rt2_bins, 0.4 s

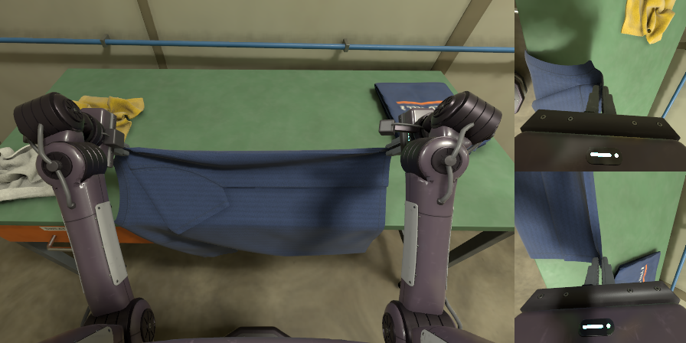R 536 -320 959, 50 0 -87, 87 0 50, 5. L 536 318 959, 50 0 -87, 87 0 50, 5. Base. Head 0 52. Camera 129 0 1397, 61 0 -79, 0 -100 0

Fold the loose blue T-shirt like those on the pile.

0 128 128 128 128 128 128 239 129 128 128 128 128 128 240 204 128 128 128 128
